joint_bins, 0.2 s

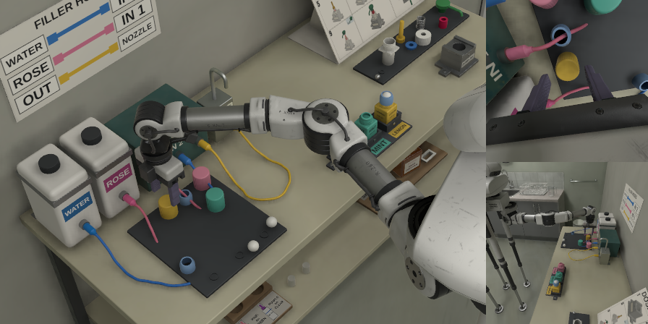R joints 35 98 -97 63 -79 87 -48, 888 -38 75, 0 0 -100, -97 24 0, 55. Torso joints 631. Base. Camera 32 884 1426, 40 -58 -72, -86 -51 -7

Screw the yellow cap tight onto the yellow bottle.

128 128 128 128 128 128 128 129 128 128 128 128
